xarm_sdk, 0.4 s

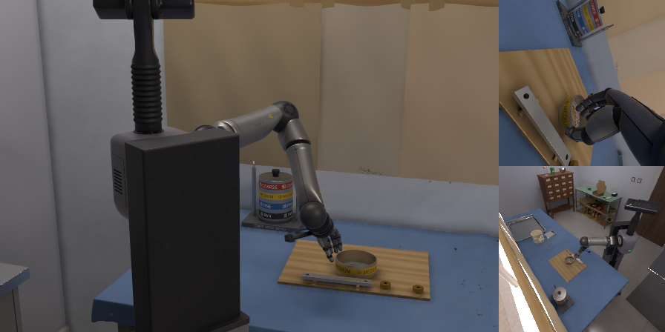R -42 -508 94, -15 -30 -94, 65 -74 14, 30, tips 12 18 105, 18 60 105, 3 60 105, -10 61 102. Base. Camera -1193 630 800, 77 -57 -27, -59 -80 0
arm.set_servo_cartesian([-42.0, -507.6, 93.9, 171.6, 17.9, 38.7])
arm.set_gripper_position(312)
arm.move_thumb(12.5, 18.2, 104.5)
arm.move_index(17.8, 60.2, 105.2)
arm.move_middle(3.2, 60.5, 104.9)
arm.move_ring(-10.3, 61.1, 101.9)
base.move(0.0, 0.0, 0.0)

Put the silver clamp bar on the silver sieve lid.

arm.set_servo_cartesian([-55.2, -502.5, 62.4, 171.7, 18.0, 38.7])
arm.set_gripper_position(315)
arm.move_thumb(12.6, 18.1, 104.5)
arm.move_index(17.9, 59.5, 105.2)
arm.move_middle(3.2, 60.4, 104.9)
arm.move_ring(-10.4, 61.8, 101.9)
base.move(0.2, 0.0, 0.0)
